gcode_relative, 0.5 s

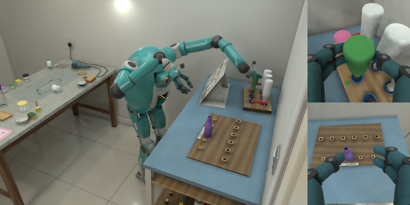R 534 -203 349, 71 27 -65, 35 -94 -1, 47, tips 0 -32 146, 12 32 146, -12 32 147. L 595 496 210, 2 85 -52, 100 -3 -1, 38, tips 0 28 145, 12 -27 146, -12 -27 146. Base. Camera 1342 -1241 1037, -62 59 -51, 69 72 -1

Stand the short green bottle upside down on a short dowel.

T1 G91 G1 X0.0 Y0.0 Z0.0 A0.0 B0.0 C0.0 S47.3
T2 G91 G1 X-0.7 Y0.1 Z-43.7 A0.0 B0.0 C0.0 S23.0
